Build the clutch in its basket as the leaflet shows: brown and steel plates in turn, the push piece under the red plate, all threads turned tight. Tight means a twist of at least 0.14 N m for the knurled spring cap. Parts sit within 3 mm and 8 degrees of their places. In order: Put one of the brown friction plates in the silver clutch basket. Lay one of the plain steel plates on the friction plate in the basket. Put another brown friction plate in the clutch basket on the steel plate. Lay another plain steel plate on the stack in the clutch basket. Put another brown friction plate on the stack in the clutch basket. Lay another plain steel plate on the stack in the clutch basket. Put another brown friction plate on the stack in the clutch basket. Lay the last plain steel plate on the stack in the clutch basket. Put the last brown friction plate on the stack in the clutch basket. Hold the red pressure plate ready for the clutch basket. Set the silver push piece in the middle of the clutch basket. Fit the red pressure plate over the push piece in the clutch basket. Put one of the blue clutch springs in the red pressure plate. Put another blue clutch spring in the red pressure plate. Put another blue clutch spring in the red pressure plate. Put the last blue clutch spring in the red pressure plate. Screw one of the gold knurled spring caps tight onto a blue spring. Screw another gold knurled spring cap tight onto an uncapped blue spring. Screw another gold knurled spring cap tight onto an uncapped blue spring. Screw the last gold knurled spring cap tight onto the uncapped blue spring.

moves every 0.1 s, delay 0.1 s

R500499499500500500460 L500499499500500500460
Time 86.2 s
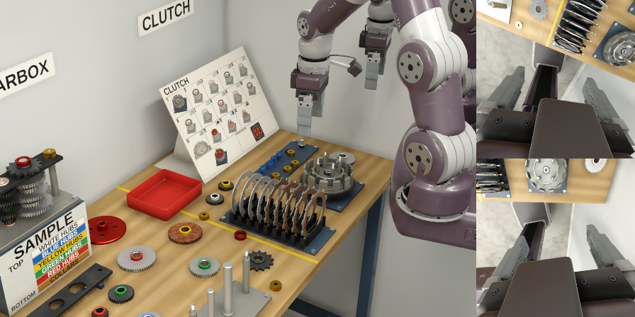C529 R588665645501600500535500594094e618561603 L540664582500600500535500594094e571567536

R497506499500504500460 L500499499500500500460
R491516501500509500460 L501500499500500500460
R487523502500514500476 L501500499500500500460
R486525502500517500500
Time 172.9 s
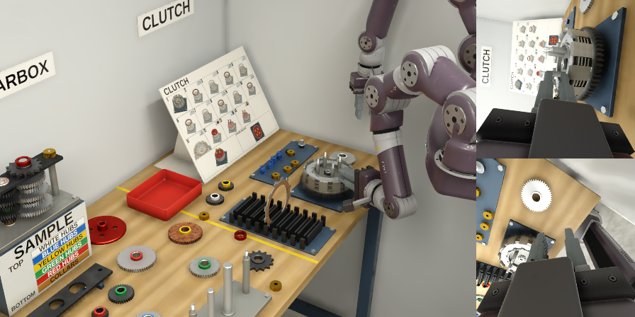C529 R593710686501600500599499513030e610587669 L570729636453516587506599486013e588656607

hold
hold
L501499499
L500497498500500500503
Re501500500 L497490493499500496500e490484491
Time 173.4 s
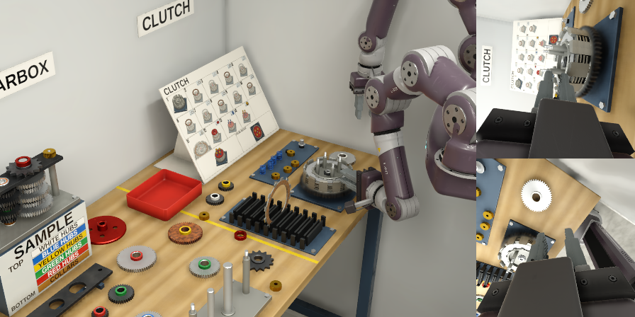C529 R593710686501600500599499513030e610587669 L571728635453516587506599486013e588656607

L492482487497501492500
L484479482495501487500
L478482479494501484500
L475485479494502483500
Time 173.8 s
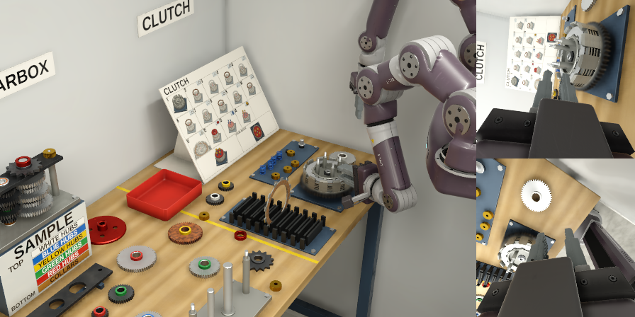C529 R593710686501600500599499513030e610587669 L567723631456524586517597481016e579646602

L476487481494502483500
L478489483494502482500
L479491483493503482500
L480492484493503482500
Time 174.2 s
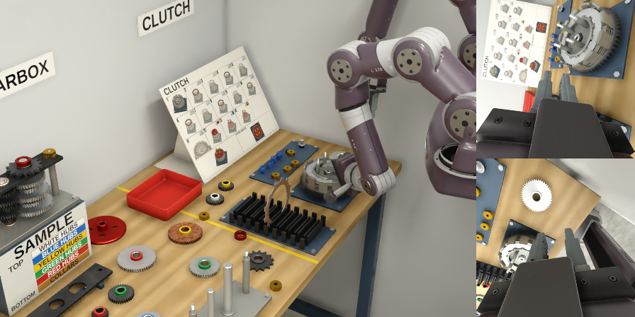C529 R593710686501600500599499513030e610587669 L557717623466542584540588473016e560628586

L480493484493502482500
L480494484493502483500
L480494484493502483500
L480494485493502482500
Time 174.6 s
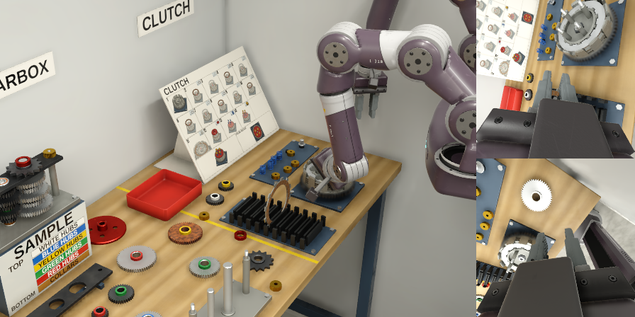C529 R593710686501600500599499513030e610587669 L549715616481556580559572463016e553614572

L480494485493502482500
L480495484493502482500
L480495484493502483500
L479496484493503483500
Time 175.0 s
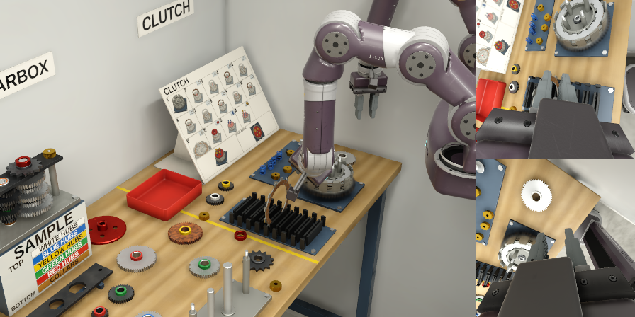C529 R593710686501600500599499513030e610587669 L540713610499567575574550456016e550606563

L478497483493503482500
L476497482492502482500
L475499481492502482500
L472502480493502482500
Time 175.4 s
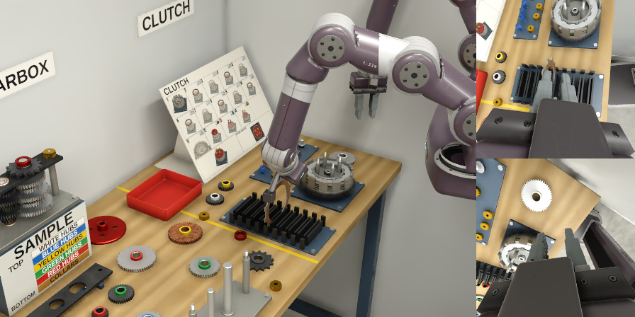C529 R593710686501600500599499513030e610587669 L530711603519571567582526449016e546607558

L470507480493502484500
L477515485495501489500
L486521492497500494500
L495515498
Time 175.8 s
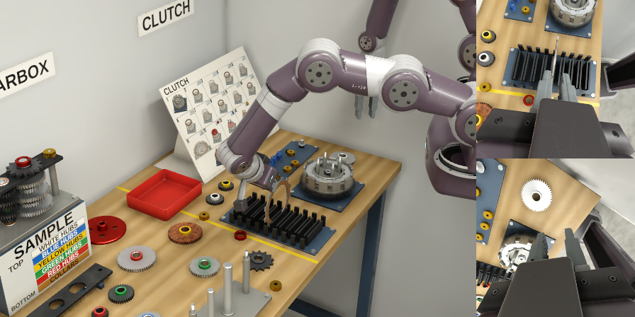C529 R593710686501600500599499513030e610587668 L517714595536571560584503446016e540619554

hold
hold
hold
hold
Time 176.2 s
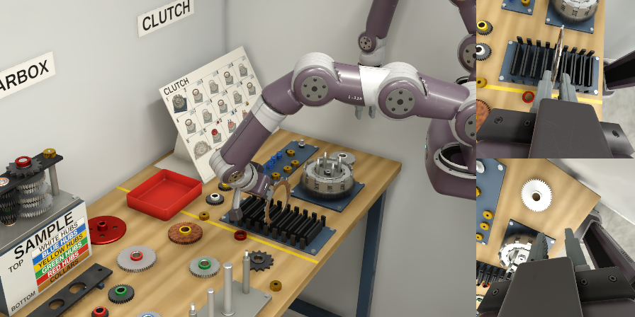C529 R593710686501600500599499513030e610587668 L516718595537571560584501446016e538625554

hold
L501500500
L501500501
hold
hold
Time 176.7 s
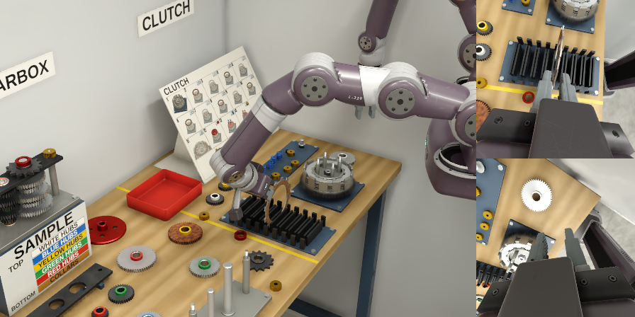C529 R593710686501600500599499513030e610587669 L516718595537571560584501446016e538625554

hold
L506506505
L511512510
L511514511
L508510509
